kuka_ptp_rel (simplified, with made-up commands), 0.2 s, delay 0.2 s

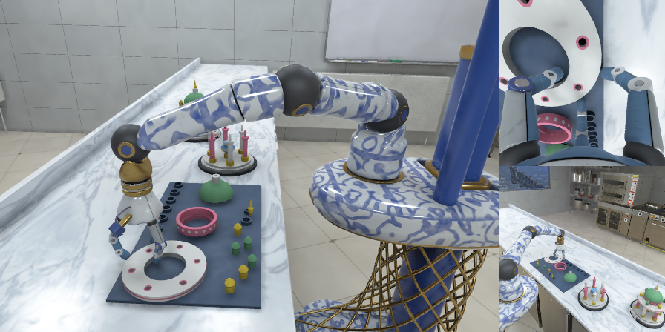R joints -43 71 -45 57 46 68 42, 622 248 26, 0 0 -100, 78 -63 0, 65, tips 0 -40 147, 35 20 147, -35 20 147. Torso joints 581. Base. Camera 389 849 509, 1 -91 -41, -100 -2 2

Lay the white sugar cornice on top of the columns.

PTP_REL {A1 -0.02, A2 -0.06, A3 0.00, A4 0.10, A5 0.00, A6 -0.03, A7 -0.05}
GRIP(56.8)
SET_thumb({thumb_x 0.0, thumb_y 5.1, thumb_z 0.0})
SET_index({index_x -5.1, index_y -3.3, index_z 0.0})
SET_middle({middle_x 5.3, middle_y -3.3, middle_z -0.3})
